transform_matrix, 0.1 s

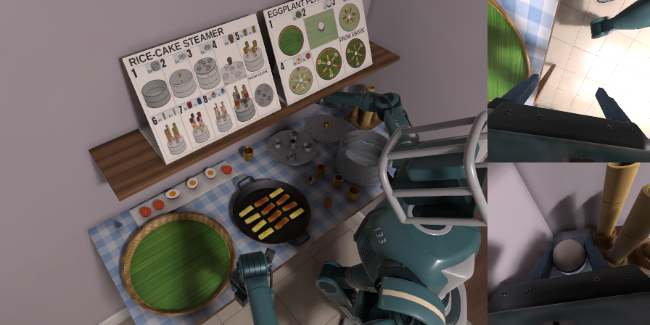R 328 -797 64, -40 -76 -51, -89 46 1, 57. L 377 256 130, 0 -1 -100, -91 41 -1, 110. Base. Camera 259 613 1090, 25 -63 -74, -93 -37 0
right matrix: -0.225 -0.888 -0.401 0.328 -0.454 0.460 -0.763 -0.797 0.862 0.011 -0.507 0.064; gripper: 0.057
left matrix: -0.407 -0.914 0.003 0.377 -0.914 0.407 -0.006 0.256 0.004 -0.005 -1.000 0.130; gripper: 0.110
base: 0.000 0.000 0.000

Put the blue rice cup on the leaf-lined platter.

right matrix: -0.218 -0.896 -0.388 0.343 -0.458 0.445 -0.770 -0.766 0.862 0.010 -0.507 0.072; gripper: 0.053
left matrix: -0.407 -0.914 0.003 0.377 -0.914 0.407 -0.006 0.256 0.005 -0.005 -1.000 0.130
